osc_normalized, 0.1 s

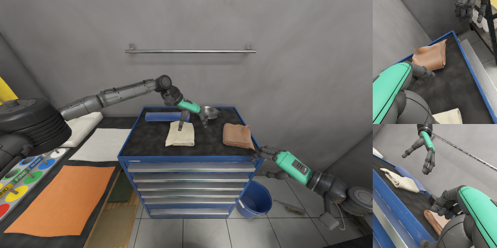R 377 -275 173, 53 40 -75, 59 47 66, 52, tips 15 13 124, 21 80 125, 4 80 125, -13 81 122, -27 83 109. L 529 -29 235, -7 -6 -100, -17 98 -5, 96, tips 15 11 123, 21 -104 125, 4 -104 125, -13 -105 122, -28 -103 103. Base. Head 0 36. Camera 100 0 581, 79 0 -61, 0 -100 0

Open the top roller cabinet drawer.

[-0.024, 0.034, -0.034, 0.046, -0.069, -0.054, -0.10, 0.000, 0.000, 0.000, 0.000, 0.000, 0.000, 0.000, 0.000, 0.000, 0.000, 0.000, 0.000, 0.000, 0.000, 0.000, 0.026, 0.025, -0.005, 0.012, 0.014, 0.022, -1.00, 0.000, 0.000, 0.000, 0.000, 0.000, 0.000, 0.000, 0.000, 0.000, 0.000, 0.000, 0.000, 0.000, 0.000, 0.000, 0.000, 0.000, 0.000, 0.000, 0.000]
